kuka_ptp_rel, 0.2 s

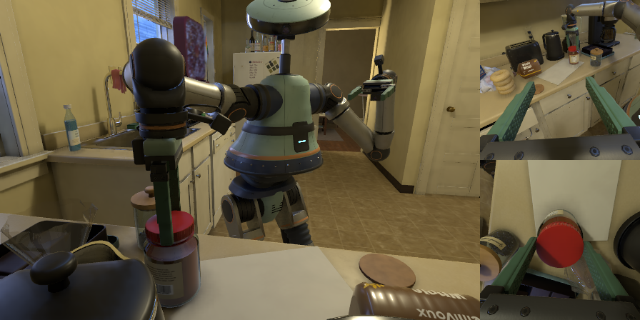R joints -41 109 41 68 -76 94 -69, 408 -569 135, -1 0 -100, 87 -49 -1, 71. L joints 35 26 9 144 -85 86 1, 311 79 295, 28 -94 -20, -96 -28 -3, 80. Torso joints 354. Camera 776 -687 348, -79 53 -29, 56 83 0

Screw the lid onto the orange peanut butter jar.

R: PTP_REL {A1 0.65, A2 1.17, A3 -2.18, A4 -0.47, A5 1.26, A6 -0.71, A7 22.07}
R: GRIP(61.3)
